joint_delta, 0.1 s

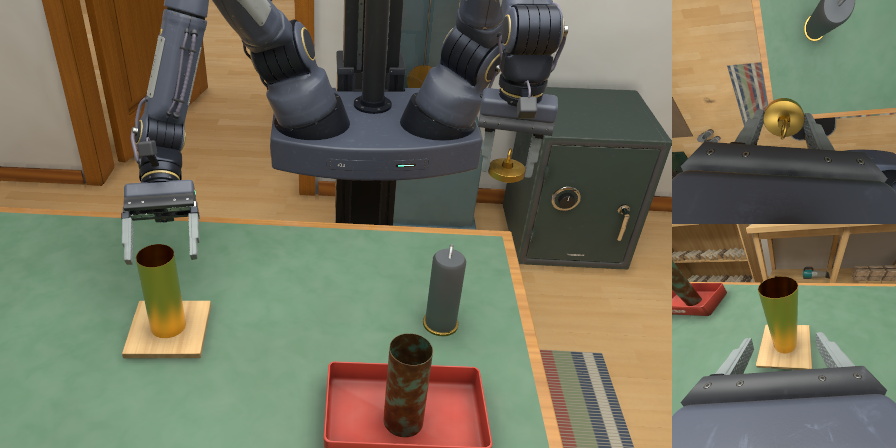R joints 8 36 -32 111 -55 -45 26, 566 -376 948, 88 11 -47, 12 -99 0, 90. L joints -43 32 -46 88 2 69 166, 484 180 1062, 1 0 -100, -26 -97 0, 57. Torso joints 528. Base. Camera 1414 -120 1623, -81 2 -59, 2 100 1

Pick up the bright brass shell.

R496541515454524515506487 L500500500500500501500491 B500500500
